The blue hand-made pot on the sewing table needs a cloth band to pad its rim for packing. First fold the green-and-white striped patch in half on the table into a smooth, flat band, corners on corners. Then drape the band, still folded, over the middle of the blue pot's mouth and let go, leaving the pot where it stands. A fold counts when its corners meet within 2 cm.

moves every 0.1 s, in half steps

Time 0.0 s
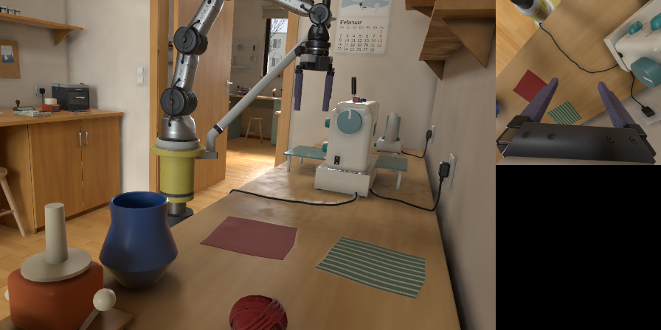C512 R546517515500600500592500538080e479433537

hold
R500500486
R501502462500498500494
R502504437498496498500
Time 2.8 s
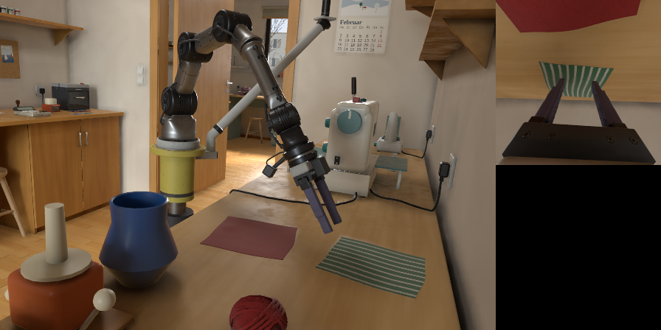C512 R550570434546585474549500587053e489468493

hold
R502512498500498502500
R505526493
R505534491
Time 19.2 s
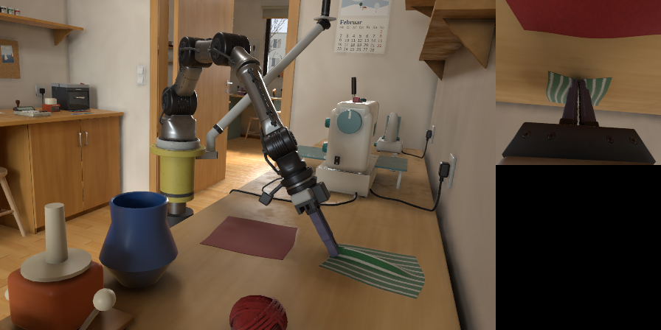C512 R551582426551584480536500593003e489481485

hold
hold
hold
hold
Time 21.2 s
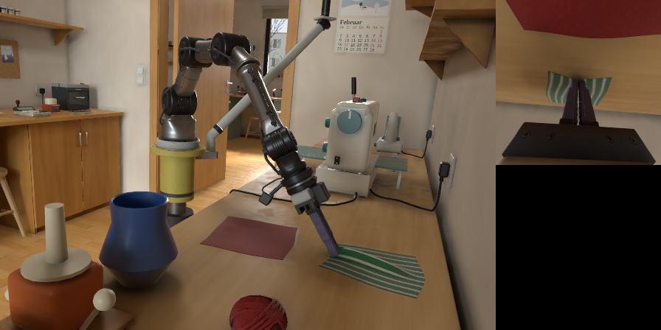C512 R551582426551584480536500593003e489481485

hold
hold
hold
hold
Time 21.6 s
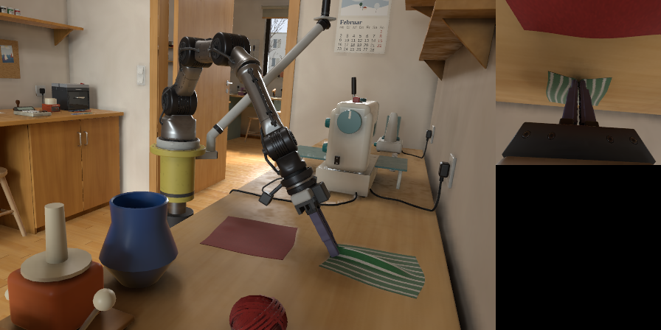C512 R551582426551584480536500593003e489481485

hold
R497482505503500504500
R491462507505500507500
R487440508506500515500
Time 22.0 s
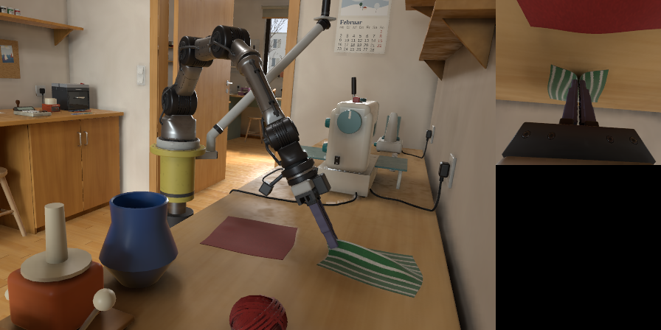C512 R549576428547586482536500593003e488477486

R478434513509498523500
R472434514512500529500
R468442514514502532500
R468448514513500535500
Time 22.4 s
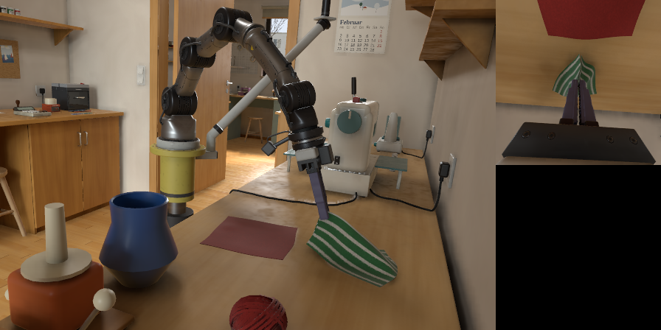C512 R543562431527596490536499593003e489467488

R468452514512500533500
R468458516514500532500
R468460518514500532500
R468462518512500533500
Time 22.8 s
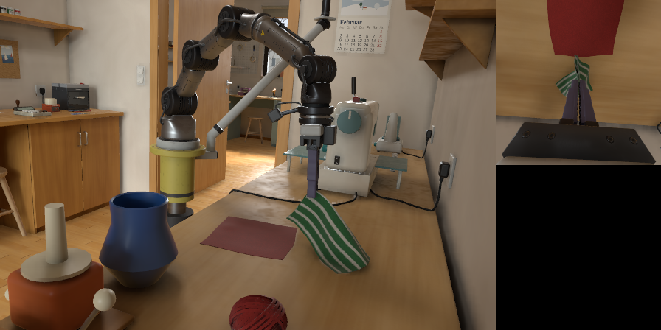C512 R536553434503600500537499593003e492466489

R470462518512500533500
R470464518513502535500
R470464520513502535500
R471464522514500532500
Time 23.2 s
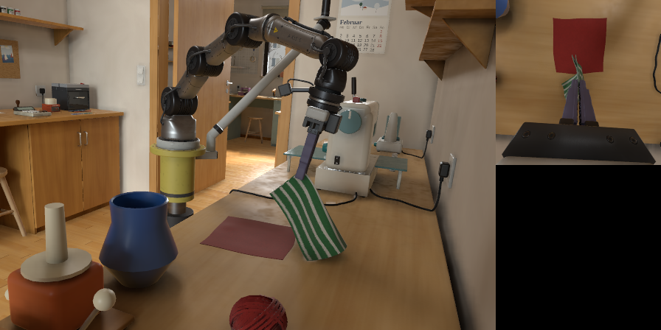C512 R530545438478597509538500593003e497470488

R471460522514500532500
R473452528512500533500
R481446537512502529500
R509452553506506515500
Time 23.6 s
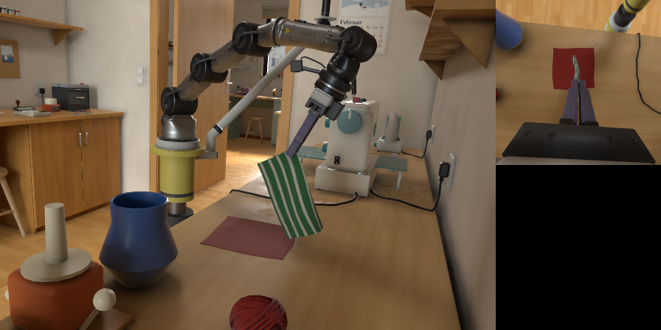C512 R525534445459589518539500592003e502474487

R539466567498510502500
R555480575495512495500
R561492579495516491500
R565500578495518491500
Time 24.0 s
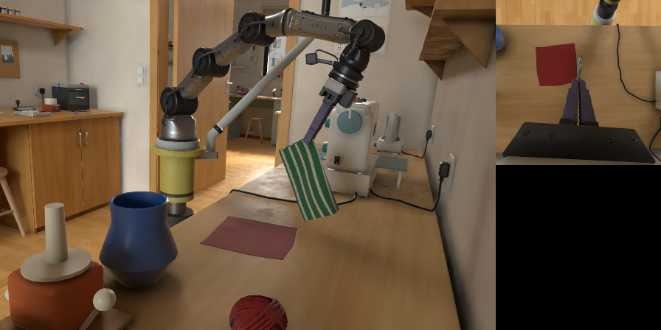C512 R538530462464592518548501588003e505467497

R567506578495518491500
R567510578495518491500
R565512578494520489500
R563514576494518489500
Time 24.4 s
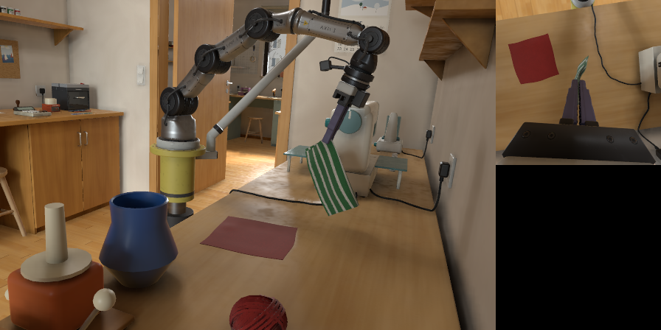C512 R552533479474595518560502580003e508463506

R563516576497516490500
R559520575497516492500
R552522570497514492500
R540522559499510494500
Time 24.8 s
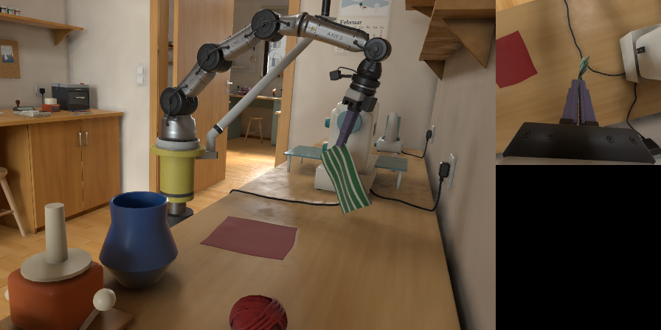C512 R564537495480596518568500573003e512462515

R531522548
R516514526500502498500
R505504507
hold
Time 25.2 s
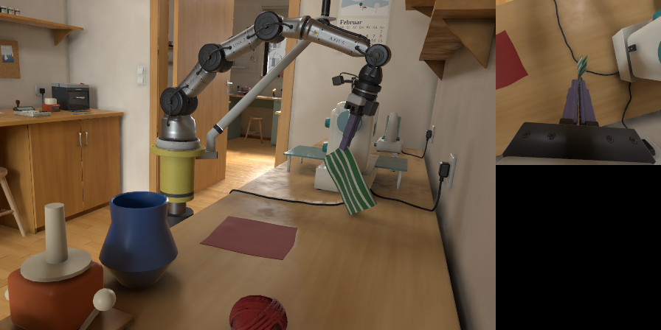C512 R567540499482597518570500572003e514463518

hold
hold
hold
hold
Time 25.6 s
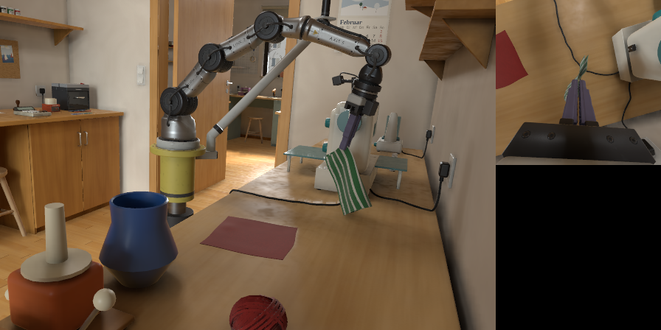C512 R567540499482597518570499572003e514463518

hold
hold
hold
hold
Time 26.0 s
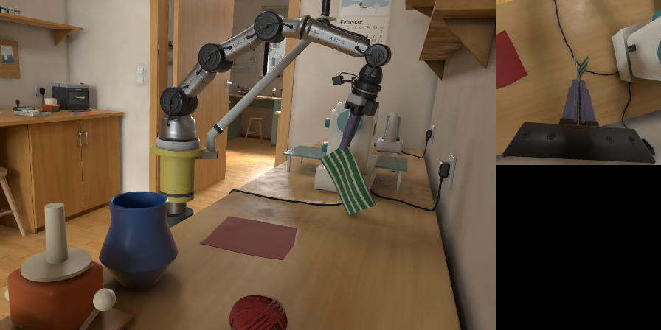C512 R567540499482597518570499572003e514463518

R493508481500498500500
R486520457500494498500
R480536444501486492500
R478546440502480488500
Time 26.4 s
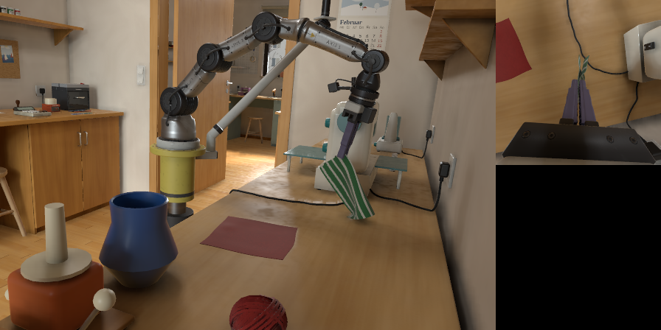C512 R564545490484597518564496577003e513464514

R478546442502476484500
R479544446504472481500
R481540448506470481500
R481538452506470483500
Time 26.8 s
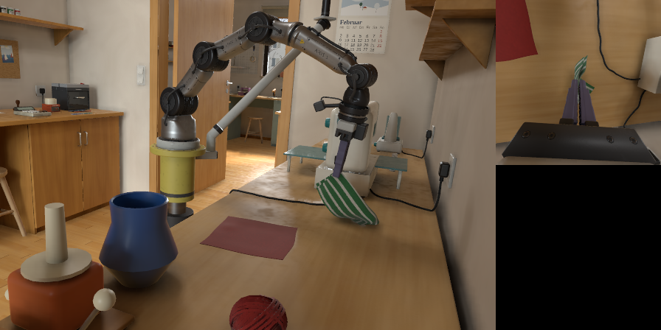C512 R559555478494598519545486588003e508465506

R482536454508470483500
R482536456510470485500
R484532456510472485500
R484530458510472485500
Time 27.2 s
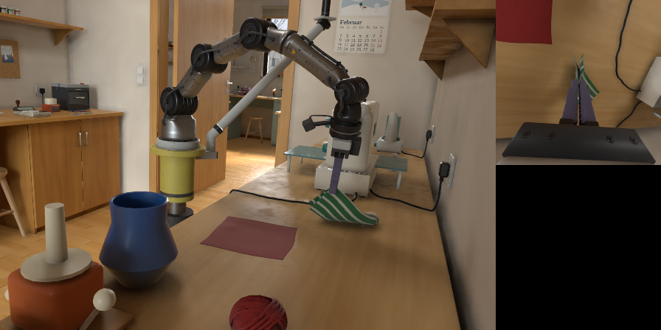C512 R555562469501597526523475594003e506470498

R482532456512470484500
R482532454512470484500
R481532452514472486500
R481532452515472488500
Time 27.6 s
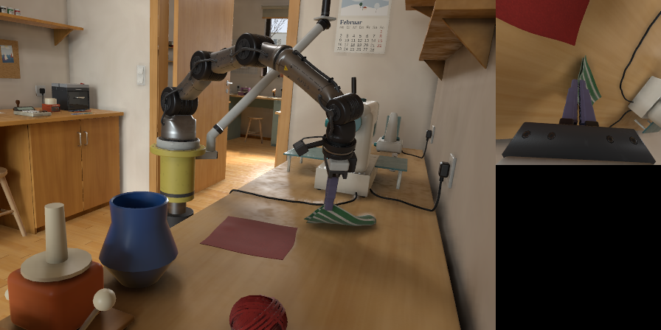C512 R551569459504593536498464593003e504481487

R481532448517470490500
R480530444515472490500
R476530445506476485500
R479526448495480480500
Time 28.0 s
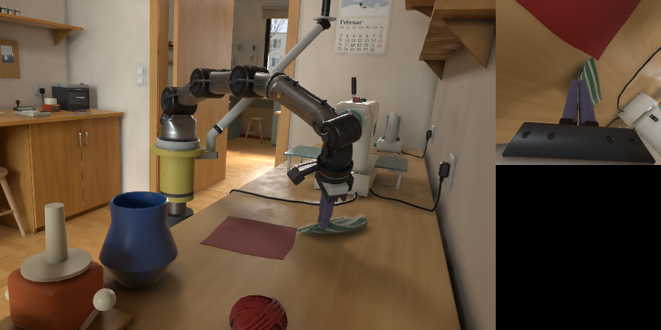C512 R547575447506590544476458588003e502499476

R481522450489484481500
R481518452488488484500
R482516458490492487500
R488510467491496491500
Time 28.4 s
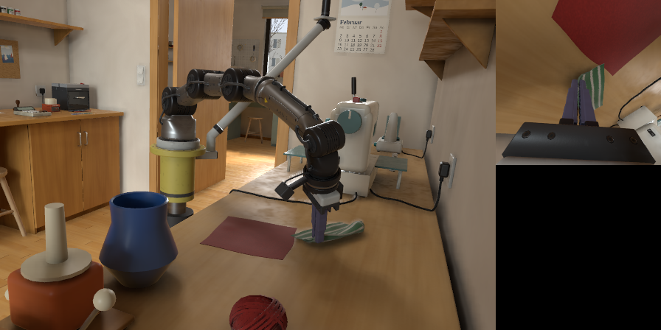C512 R543579437512592538465469588003e497501473

R491506481
hold
hold
hold
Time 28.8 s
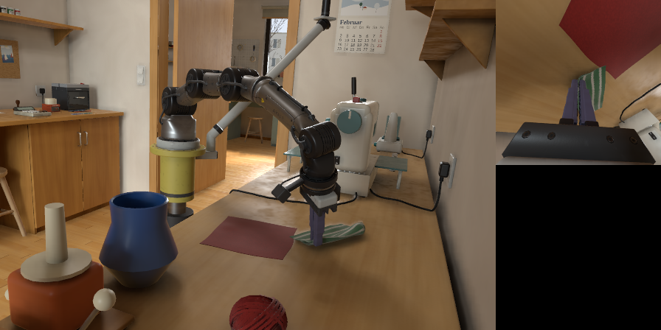C512 R542580436513592536464471589003e496501472

R503474504500502502500
R503448510501504504500
R502428518498510512500
R501422524497516521500
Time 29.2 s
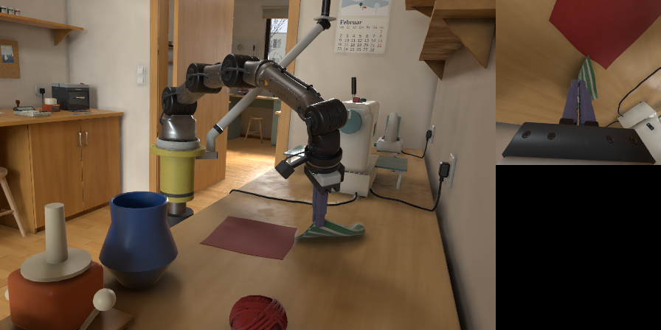C512 R543568439509593535471469591003e497494474

R500424528495520523500
R498434529495522525500
R498440531496522527500
R498446531494522527500
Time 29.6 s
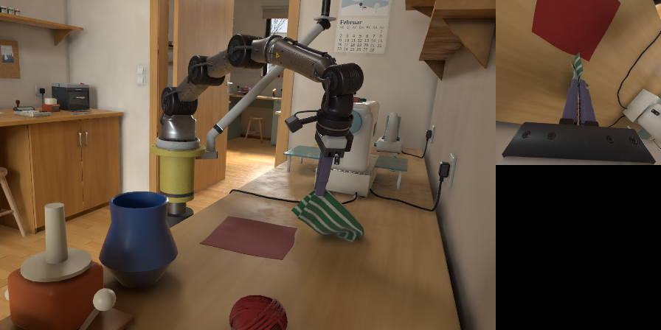C512 R542553445497595530493470595003e499482481

R496452531494524527500
R498458531491524525500
R500460530491522525500
R500460532491522525500
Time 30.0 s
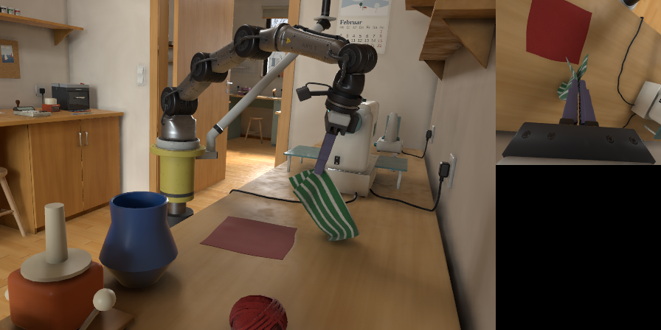C512 R542544452483595526515477596003e503476488

R501462534489524524500
R501462536487524524500
R502464542487522526500
R506464548487522524500
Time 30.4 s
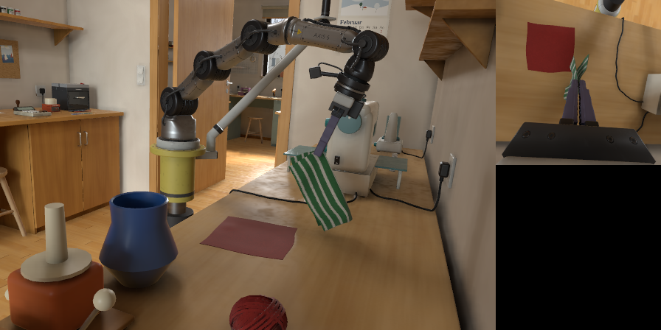C512 R542536460469593521535491593003e507472494

R518462558489520520500
R530464571490518515500
R547474578491518505500
R561488579491522493500
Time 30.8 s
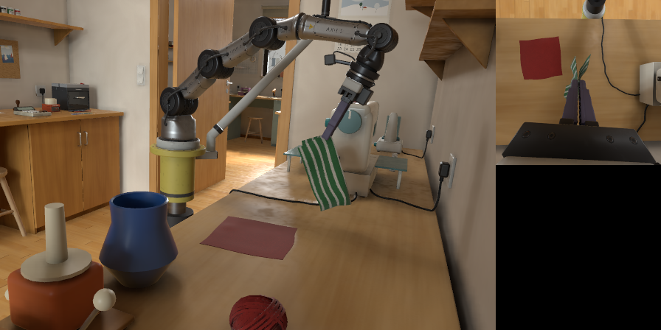C512 R551529476465592518549501587003e511469504

R569502575492526487500
R568510571492528487500
R563518566492528487500
R557522561494524489500
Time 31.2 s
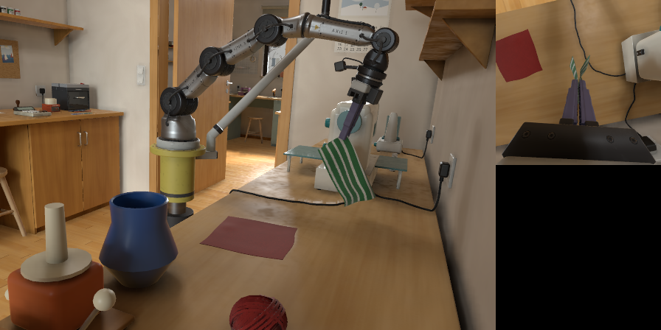C512 R565532491478596518565501576003e514466512

R545524552497516492500
R532522540499508494500
R515514522
hold
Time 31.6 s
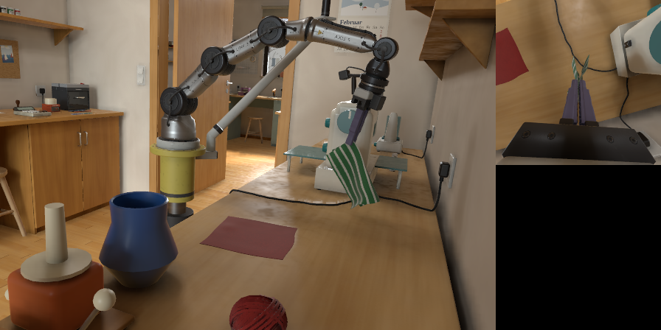C512 R571536498482597518569500572003e516466517

hold
hold
hold
hold
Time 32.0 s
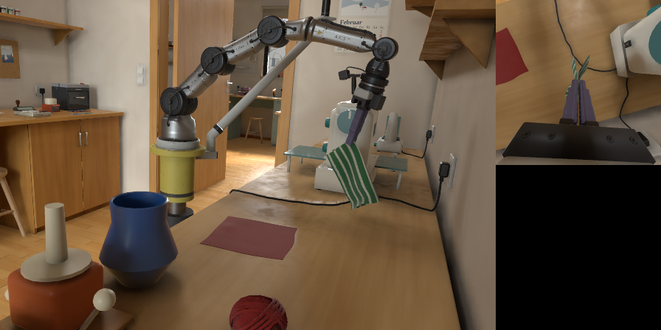C512 R571536498482597518569500572003e516466517

hold
hold
hold
hold
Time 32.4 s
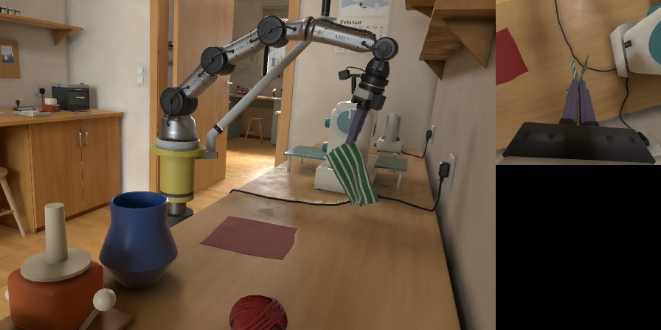C512 R571536498482597518569500572003e516466517

hold
hold
hold
R493516481
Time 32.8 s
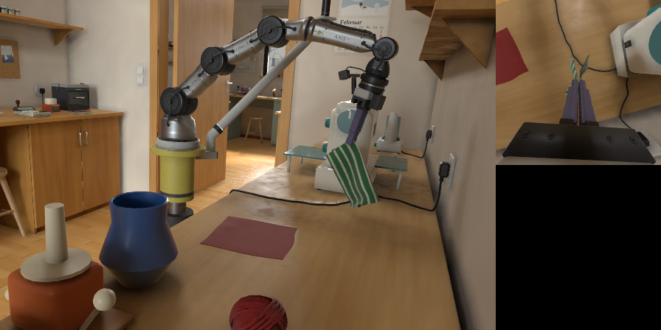C512 R571536498482597518569500572003e516466517

R485534462499496496500
R479548448501488492500
R476550443500480488500
R476552443502474486500
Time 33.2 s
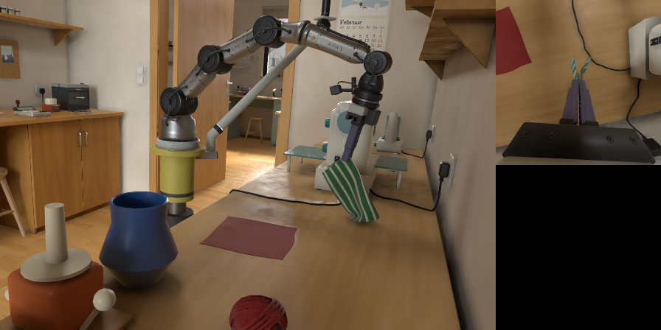C512 R566546486487598517561495579003e513467511

R478548444504470481500
R481544448506470481500
R481540452508470483500
R482538454508470483500
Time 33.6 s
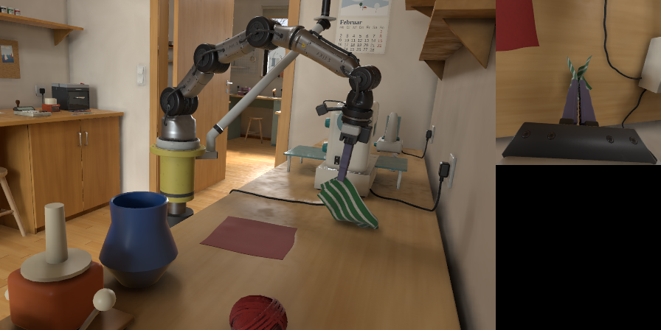C512 R561556475496598520540483590003e509469504

R484536456510470483500
R484534456510470483500
R482534456510470485500
R482534454512472486500
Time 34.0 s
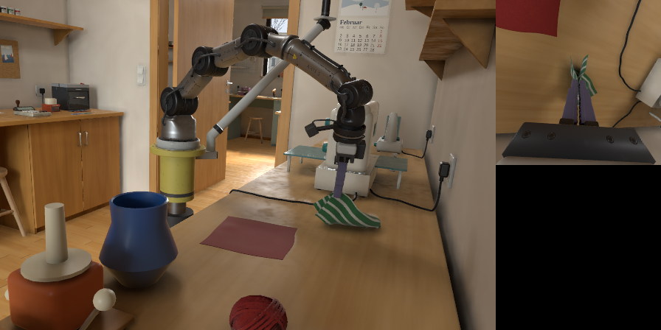C512 R558563465503596528516472595003e506474495

R482534454514472486500
R481532452514470486500
R481532450514470486500
R481532450512472486500
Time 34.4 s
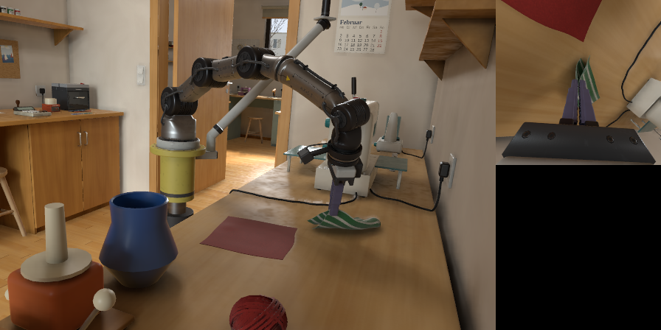C512 R553571454505592539492461592003e505488484

R479530450508474485500
R481528448500478482500
R481526450493480479500
R481522450489484481500
